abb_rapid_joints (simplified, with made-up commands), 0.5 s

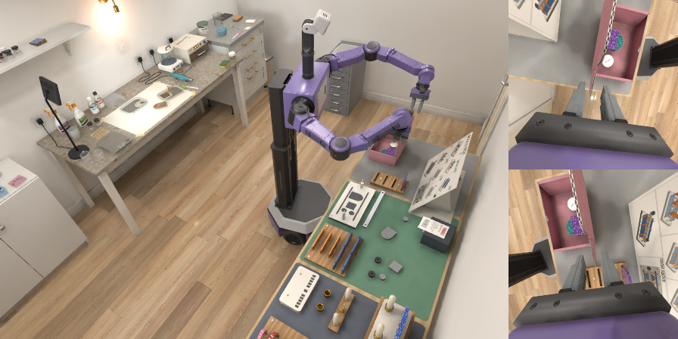R joints 78 36 106 89 60 97 -58, 563 -88 222, 7 34 -94, 98 -20 0, 30. L joints 105 34 64 63 102 90 -107, 619 201 222, -6 -33 -94, -98 19 0, 30. Torso joints 799. Base. Camera 520 -1615 1461, -35 63 -70, 92 38 -11
T_ROB_R: MoveAbsJ [78.5,36.3,105.8,88.9,60.3,97.1,-57.7], v10, fine, tool0;
T_ROB_R: g_MoveTo 29.8;
T_ROB_L: MoveAbsJ [104.7,33.7,63.8,63.1,102.4,90.4,-106.9], v10, fine, tool0;
T_ROB_L: g_MoveTo 30.0;
Set_torso [799.0];
Set_base [0.0,0.0,0.0];

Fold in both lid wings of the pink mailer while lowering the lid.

T_ROB_R: MoveAbsJ [76.3,35.0,105.0,87.8,59.5,94.4,-56.8], v40, fine, tool0;
T_ROB_L: MoveAbsJ [102.3,33.2,64.1,63.8,102.6,87.2,-105.0], v40, fine, tool0;
